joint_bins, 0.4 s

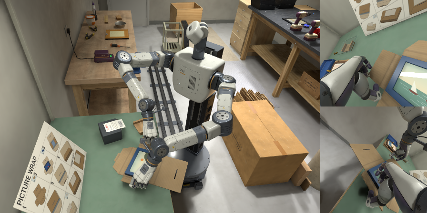R joints 105 18 -118 102 67 -29 48, 528 71 924, 5 7 -100, 58 81 8, 31, tips 16 15 107, 16 78 107, 6 44 75, -10 40 66, -21 39 60. L joints 91 29 -102 60 79 -51 32, 749 204 927, -6 1 -100, -99 10 6, 32, tips 16 -16 107, 16 -81 107, 6 -43 74, -10 -40 66, -21 -39 60. Torso joints 671. Camera 1154 628 1900, -59 -49 -64, -66 75 4

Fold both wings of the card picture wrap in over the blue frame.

116 135 130 141 95 121 149 72 128 128 128 128 128 128 128 128 128 128 128 128 128 128 128 122 117 122 101 142 140 111 42 128 128 128 128 129 128 128 128 128 128 128 128 128 128 128 124
